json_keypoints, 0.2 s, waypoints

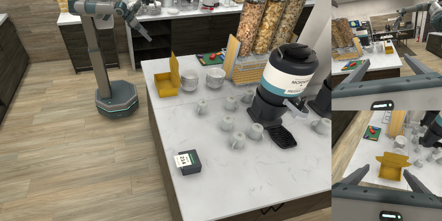R 372 -759 459, 64 3 -77, 7 -100 2, 128. L 525 101 377, -1 -98 -17, -100 0 3, 128. Base. Camera 183 -2193 1110, 16 69 -70, 98 -22 0
{"right": {"points": [295.1, -762.9, 551.9, 366.3, -685.3, 458.2, 376.8, -832.9, 460.8]}, "left": {"points": [525.3, 219.4, 397.5, 450.7, 101.3, 378.7, 598.7, 101.2, 374.7]}, "base": [0.0, 0.0, 0.000]}

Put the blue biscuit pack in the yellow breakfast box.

{"right": {"points": [294.7, -763.4, 551.7, 366.0, -685.8, 458.1, 376.4, -833.4, 460.6]}, "left": {"points": [524.9, 219.0, 397.7, 450.4, 100.8, 378.9, 598.4, 100.8, 375.0]}, "base": [5.6, 16.8, -0.003]}
